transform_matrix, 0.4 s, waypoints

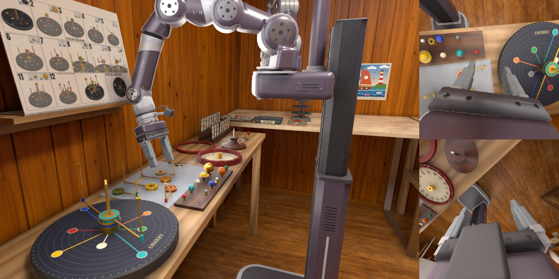R 177 -446 297, 0 0 -100, -47 -88 0, 94. L 380 343 156, -38 11 -92, 28 96 0, 60. Base. Camera -37 1040 426, 33 -91 -24, -94 -34 0
right matrix: 0.881 -0.473 -0.002 0.177 -0.473 -0.881 0.001 -0.446 -0.002 0.000 -1.000 0.297; gripper: 0.094
left matrix: -0.881 0.276 -0.384 0.380 0.253 0.961 0.109 0.343 0.399 -0.001 -0.917 0.156; gripper: 0.060
base: 0.000 0.000 0.000

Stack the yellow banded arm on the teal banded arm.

right matrix: 0.881 -0.473 -0.002 0.177 -0.473 -0.881 0.002 -0.446 -0.003 -0.001 -1.000 0.297
left matrix: -0.678 0.674 -0.294 0.398 0.617 0.739 0.271 0.324 0.400 0.002 -0.916 0.140
